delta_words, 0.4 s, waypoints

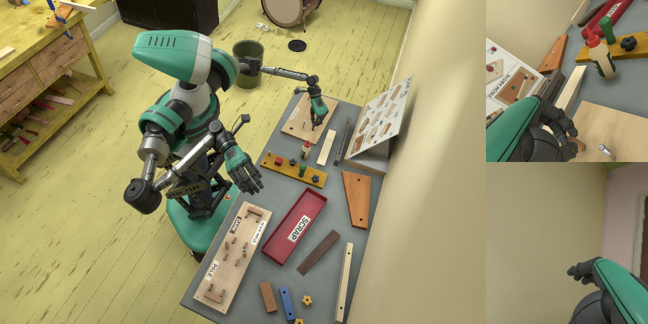R 52 894 585, 65 57 -50, -5 -63 -78, 96, tips 15 -12 123, 21 106 124, 4 106 125, -13 107 122, -28 104 102. L 376 1309 1215, -3 100 -9, -43 6 90, 1, tips 15 -38 124, 24 -57 126, 6 -51 124, -10 -43 56, -22 -42 51. Base. Camera 1375, 0 81 59, 100 0 0

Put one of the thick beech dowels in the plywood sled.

R right 0 tipaway 0 L down 6 tipaway 0 close 1t502494498i498508497m500498501r500501500l501501501
